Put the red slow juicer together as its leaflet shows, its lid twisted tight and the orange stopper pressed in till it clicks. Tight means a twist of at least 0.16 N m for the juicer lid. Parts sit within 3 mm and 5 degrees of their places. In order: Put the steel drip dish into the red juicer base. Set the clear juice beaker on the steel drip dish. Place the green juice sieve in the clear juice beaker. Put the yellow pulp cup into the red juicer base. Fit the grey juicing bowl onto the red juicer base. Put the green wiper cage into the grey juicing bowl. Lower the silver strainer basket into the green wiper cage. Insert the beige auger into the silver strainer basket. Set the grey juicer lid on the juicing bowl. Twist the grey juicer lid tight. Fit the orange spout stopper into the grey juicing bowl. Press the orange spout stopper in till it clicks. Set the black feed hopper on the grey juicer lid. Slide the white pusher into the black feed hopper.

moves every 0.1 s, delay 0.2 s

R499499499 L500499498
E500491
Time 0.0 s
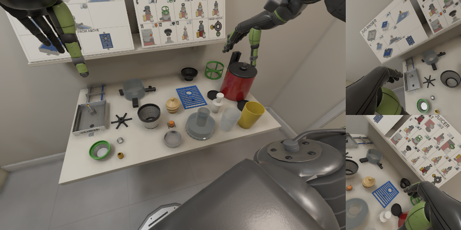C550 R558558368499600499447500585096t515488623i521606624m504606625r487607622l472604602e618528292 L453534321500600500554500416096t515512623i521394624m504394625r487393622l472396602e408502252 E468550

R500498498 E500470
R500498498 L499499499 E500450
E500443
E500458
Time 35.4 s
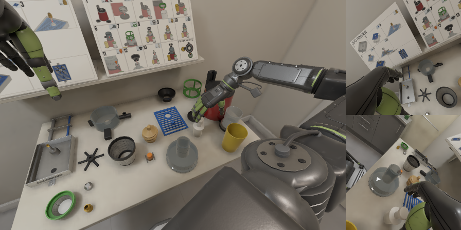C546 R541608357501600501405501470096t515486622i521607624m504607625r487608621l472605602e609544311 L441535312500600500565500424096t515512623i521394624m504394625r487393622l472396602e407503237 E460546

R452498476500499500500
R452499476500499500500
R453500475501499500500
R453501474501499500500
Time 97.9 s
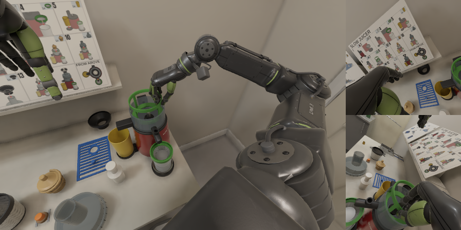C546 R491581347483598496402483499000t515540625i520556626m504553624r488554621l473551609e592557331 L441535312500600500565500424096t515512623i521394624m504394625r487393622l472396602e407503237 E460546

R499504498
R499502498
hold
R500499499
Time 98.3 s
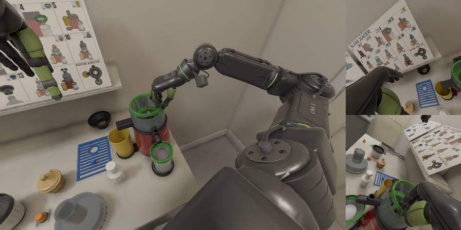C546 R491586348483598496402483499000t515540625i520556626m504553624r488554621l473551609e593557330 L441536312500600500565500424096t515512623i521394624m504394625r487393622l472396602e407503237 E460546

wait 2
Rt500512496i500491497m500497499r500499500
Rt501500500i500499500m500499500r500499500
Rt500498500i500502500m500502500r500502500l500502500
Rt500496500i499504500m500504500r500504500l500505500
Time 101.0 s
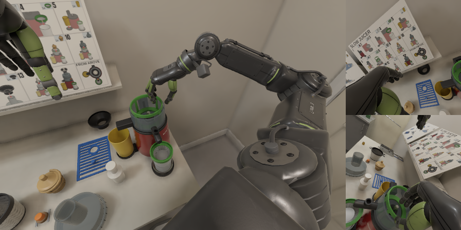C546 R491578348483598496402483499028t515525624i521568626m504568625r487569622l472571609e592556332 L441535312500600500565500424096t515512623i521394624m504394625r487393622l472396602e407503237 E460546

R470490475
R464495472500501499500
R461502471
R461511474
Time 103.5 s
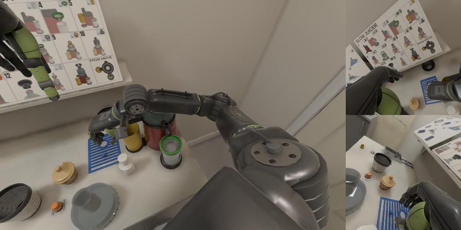C546 R443605321483598496401483498028t515525624i521568626m504568625r487569622l472571609e546583344 L440535311500600500565500424096t515512623i521394624m504394625r487393622l472396602e408503237 E460546

B498556502
B498551502
B498544501
B499535501
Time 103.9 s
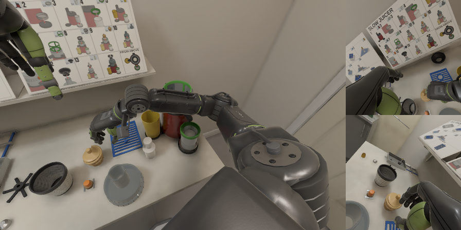C546 R444605322483599496401483498028t515525624i521568626m504568625r487569622l472571609e546583344 L441535312500600500565500424096t515512623i521394624m504394625r487393622l472396602e408503238 E460546

B499523501
B499510500
R504499502500501501500
hold
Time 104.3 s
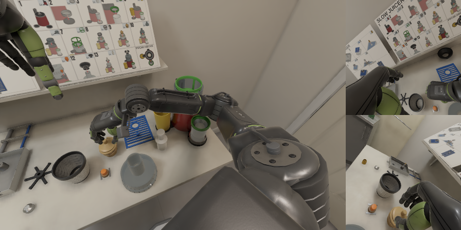C545 R444605322484599496401484498028t515525624i521568626m504568625r487569622l472571609e548583345 L442535312500600500565500424096t515512623i521394624m504394625r487393622l472396602e410503239 E460546

hold
hold
R498499497
hold
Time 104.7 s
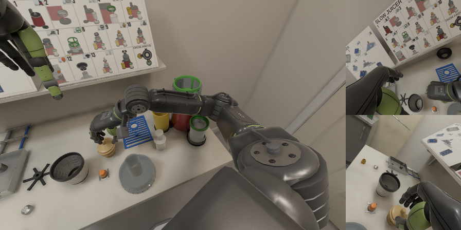C546 R443605322483598496402483499028t515525624i521568626m504568625r487569622l472571609e545584342 L441535312499600500565500424096t515512623i521394624m504394625r487393622l472396602e407503237 E460546

hold
hold
hold
R491502496500501499500t500495500i500505500m500505500r500505500l500505500
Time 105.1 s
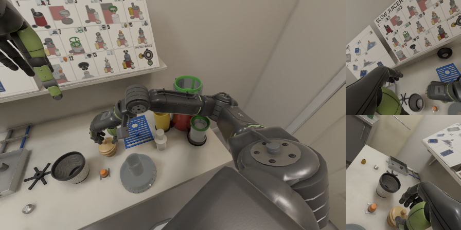C546 R444605322483598496402483499028t515525624i521568626m504568625r487569622l472571609e546584343 L441535312500600500565500424096t515512623i521394624m504394625r487393622l472396602e408503238 E460546

R481505492501502498500t500483500i500516500m500517500r500513500l500516500
R471508488501502497500t500472500i500528499m500523500r500523501l498525497
R464510487500503496500t500468498i500534497m500530500r500532500l498529492
R459511485501504495500t500468494i500532492m500531495r500534493l500524489
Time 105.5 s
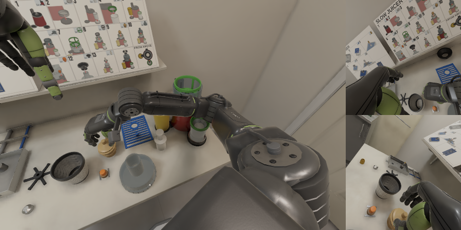C546 R438607320485599497401485500047t515516624i521578626m504578626r487577622l472581609e541585343 L441535312500600500565500424096t515512623i521394624m504394625r487393622l472396602e407503237 E460546

R457512484501505495500t498477492i500522491r500527491l502515491
R456513483501504495500t498486493i500512494m500516493l502510493
R457514483501504495500l500507494
R463512486501504496500t502498498
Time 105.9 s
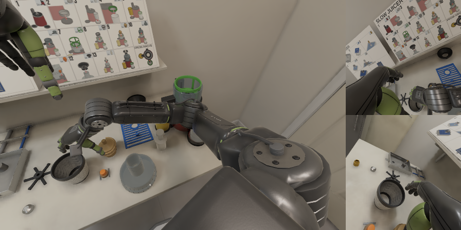C546 R421613314493600498400493506096t514480619i521615618m504612622r487615616l472610598e521587338 L441535312500600500565500424096t515512623i521394624m504394625r487393622l472396602e408503237 E460546

R470511489500503497500
R479509492500502498500
R487506495t500499500
R494503498501501500500
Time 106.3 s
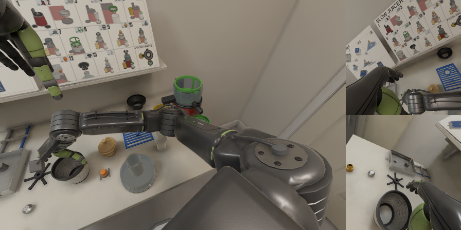C546 R406619308500600498401500511096t515476616i521618617m504618618r487619614l472613596e503586330 L441535312500600500565500424096t515512623i521394624m504394625r487393622l472396602e408503238 E460546

hold
hold
hold
R501499499
hold
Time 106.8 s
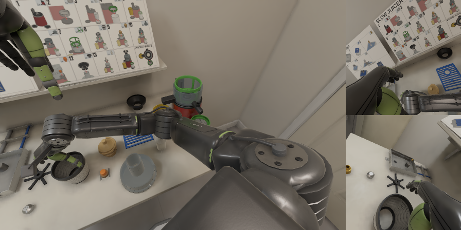C546 R403620307500600499401501512096t515476616i521618617m504618618r487619614l472613596e499586327 L441535312500600500565500424096t515512623i521394624m504394625r487393622l472396602e408503237 E460546

R502499499
hold
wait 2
R501505499
R501510499
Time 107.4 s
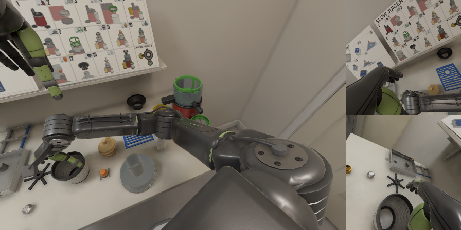C546 R403621307500600499401500512096t515476616i521618617m504618618r487619614l472613596e499586328 L441535312500600500565500424096t515512623i521394624m504394625r487393622l472396602e408503237 E460546

R501513499
R500512499
R500511499
R501507499
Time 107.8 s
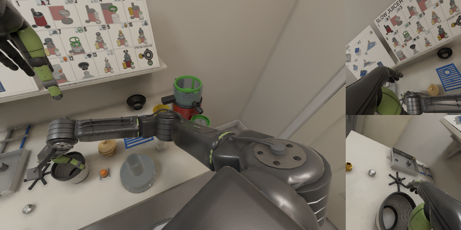C546 R403624307500600499401501512096t515476616i521618617m504618618r487619614l472613596e500588327 L441535312500600500565500424096t515512623i521394624m504394625r487393622l472396602e408503237 E460546

R501503499
hold
hold
Rt492500501m500496504r500496503
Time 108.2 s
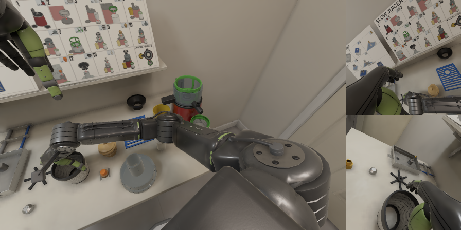C546 R403628307500600499401500512096t515476616i521618617m504618618r487619614l472613596e500590326 L441535312500600500565500424096t515512623i521394624m504394625r487393622l472396602e408503237 E460546

Rt492508504m500490503r499490504
Rt492515506m499490503r498490504
Rt493514504m499490502r498490503
Rt496516504m499490502r499490503
Rt495520504m500490502r500490502
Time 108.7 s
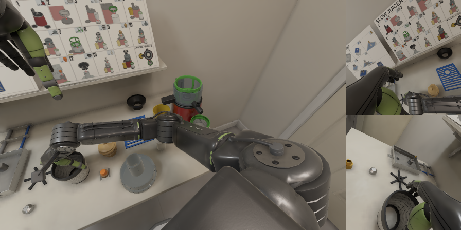C546 R403628307500600499401500512096t506484620i521618617m504609622r486609618l472613596e500590326 L441535312500600500565500424096t515512623i521394624m504394625r487393622l472396602e408503237 E460546

Rt496523504m500490501r500490502
Rt497525504r500490502
Rt499525504
Rr500489502
Rt500523504m500489501
hold
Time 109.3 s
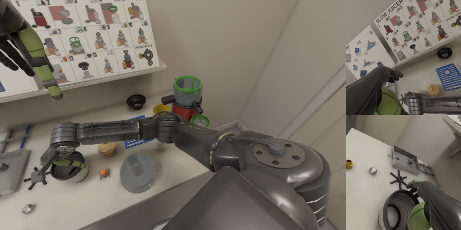C546 R403628307500600499401500512096t502489621i521618617m503609622r485606619l472613596e500590326 L441535312500600500565500424096t515512623i521394624m504394625r487393622l472396602e408503238 E460546

R501499500
R501497500
R501494500
R501488499
R501483499e497490505
